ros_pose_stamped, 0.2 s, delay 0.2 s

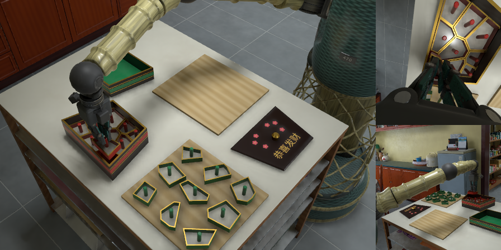R 966 -472 130, -1 0 -100, -99 15 1, 11. Base. Camera 1444 212 1049, -54 -40 -74, -60 80 0
pose: {position: {x: 0.9662, y: -0.4723, z: 0.1299}, orientation: {x: 0.652, y: -0.758, z: -0.003, w: 0.004}}
gripper: {position: 0.0107}
base: {forward: 0.0000, left: 0.0000, turn_left: 0.000}

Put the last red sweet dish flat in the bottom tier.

pose: {position: {x: 0.9698, y: -0.4703, z: 0.1113}, orientation: {x: 0.649, y: -0.761, z: -0.004, w: 0.004}}
gripper: {position: 0.0000}
base: {forward: 0.0001, left: 0.0000, turn_left: 0.000}
